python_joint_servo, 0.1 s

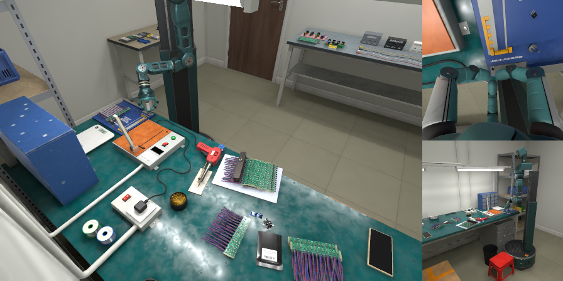R joints 75 -12 106 39 -85 101, 209 -213 793, 0 0 -100, -100 -6 0, 12, tips 0 -14 137, 12 7 137, -12 7 137. Torso joints 749. Base. Camera 1396 -67 1560, -74 14 -66, 19 98 0
arm.servo_j([1.306, -0.213, 1.844, 0.683, -1.487, 1.771])
arm.gripper.move(0.012)
arm.move_thumb(0.000, -0.014, 0.137)
arm.move_index(0.012, 0.007, 0.137)
arm.move_middle(-0.012, 0.007, 0.137)
torso.move(0.749)
base.move(0.000, 0.000, 0.000)

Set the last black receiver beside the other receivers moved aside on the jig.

arm.servo_j([1.307, -0.212, 1.823, 0.684, -1.472, 1.758])
arm.move_thumb(0.000, -0.015, 0.137)
arm.move_index(0.013, 0.007, 0.137)
arm.move_middle(-0.012, 0.008, 0.137)
torso.move(0.771)
